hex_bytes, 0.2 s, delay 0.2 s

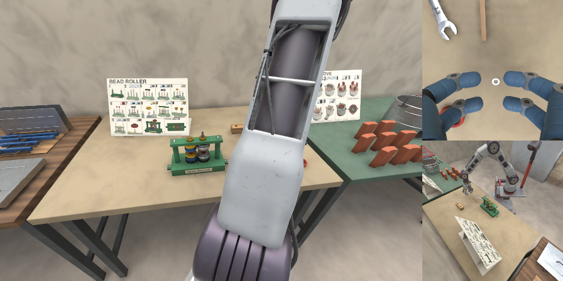R 271 470 613, 0 100 -1, -15 1 99, 26, tips 19 -21 131, 18 21 131, -18 21 131, -18 -21 131. Head -56 37. Camera 530, 0 60 80, 100 0 0

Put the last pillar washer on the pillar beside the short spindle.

793817838800800800CA5800800800800800800800800800800800800800800
